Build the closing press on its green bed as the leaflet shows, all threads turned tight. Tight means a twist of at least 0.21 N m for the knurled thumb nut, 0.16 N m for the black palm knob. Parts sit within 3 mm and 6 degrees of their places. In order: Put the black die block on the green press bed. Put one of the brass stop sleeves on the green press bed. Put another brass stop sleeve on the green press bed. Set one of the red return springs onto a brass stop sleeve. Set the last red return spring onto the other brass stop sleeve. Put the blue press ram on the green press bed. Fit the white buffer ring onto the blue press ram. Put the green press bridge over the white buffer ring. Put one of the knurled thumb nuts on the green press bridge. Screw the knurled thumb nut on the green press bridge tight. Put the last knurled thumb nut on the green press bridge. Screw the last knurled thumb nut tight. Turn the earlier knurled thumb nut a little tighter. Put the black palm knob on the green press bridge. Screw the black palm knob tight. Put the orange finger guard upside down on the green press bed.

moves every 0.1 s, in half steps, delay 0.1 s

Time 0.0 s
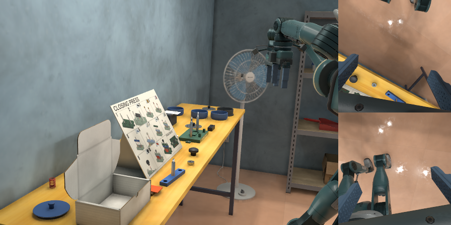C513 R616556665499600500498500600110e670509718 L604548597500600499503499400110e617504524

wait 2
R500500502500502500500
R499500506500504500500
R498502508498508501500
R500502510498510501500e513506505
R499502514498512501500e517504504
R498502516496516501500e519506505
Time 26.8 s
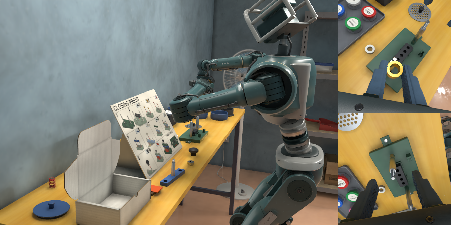C513 R543599723492599487587500451055e619537746 L531600689488573567598500518023e515569581

L494542523
L496548509
L499542504
L502546500
L500556500
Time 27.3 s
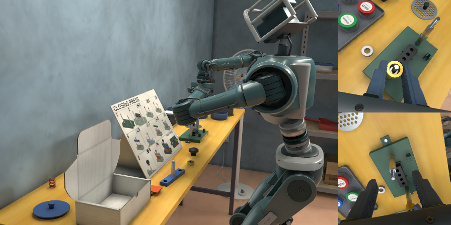C513 R543599723492599487587500451055e619537746 L530610692487574566598500518023e517573583

L500564500
L500566500
L500558500
L500544500e508516500
L500526500
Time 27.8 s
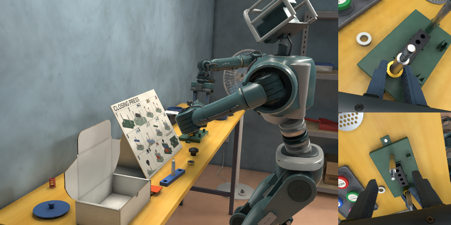C513 R543599723492599487587500451055e619537746 L530627692487574566598500518023e521582582

hold
hold
hold
L500506500498500500510
hold
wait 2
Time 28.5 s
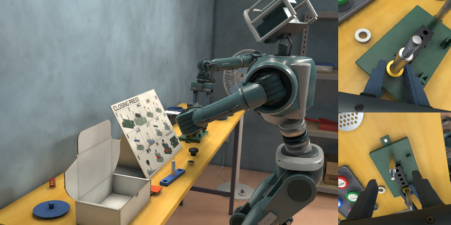C513 R543599723492599487587500451055e619537746 L530628692488574567598500518033e521582582

hold
hold
L498488500
L499466498
L500434500
L502404500
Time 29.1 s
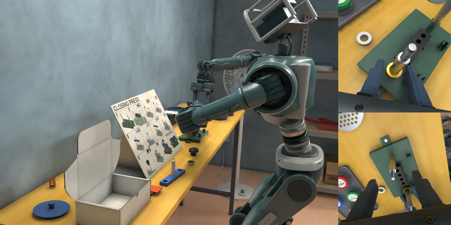C513 R543599723492599487587500451055e619537746 L530623692488574566598500518033e520581582

L498390491
L490390473498500500500e471438485
L479412443496502499500e468444455
L466440410494502499500e468458418
L458464385492502498500
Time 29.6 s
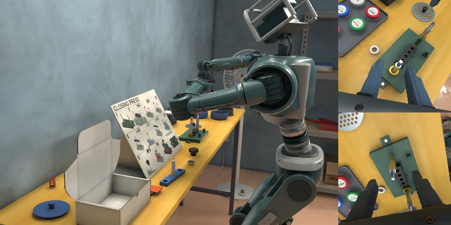C513 R543599723492599487587500451055e619537746 L526597681488575565598500518033e512566574

L456472378492504500500
L456472378492504500500
L456472378492504498500
L456472378492504498500
L456472376492504498500
